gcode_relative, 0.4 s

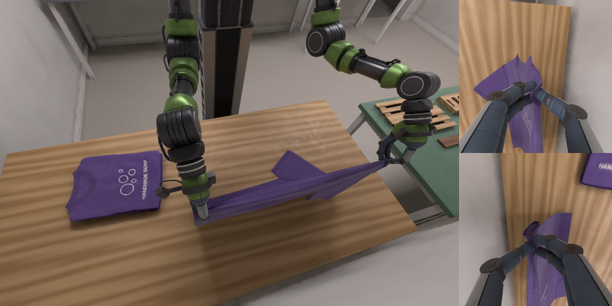R 721 -311 1115, 18 0 -98, -98 -10 -18, 0, tips 0 -11 145, 12 5 146, -12 7 146. L 723 313 1115, 18 0 -98, 98 -11 18, 0, tips 0 7 145, 12 -7 146, -12 -7 146. Base. Camera 892 -325 1663, -49 22 -84, 29 95 8

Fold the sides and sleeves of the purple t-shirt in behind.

T1 G91 G1 X17.9 Y0.1 Z38.0 A-0.4 B-4.7 C0.0 S0.0
T2 G91 G1 X18.1 Y0.0 Z38.1 A0.0 B-5.0 C0.0 S0.3
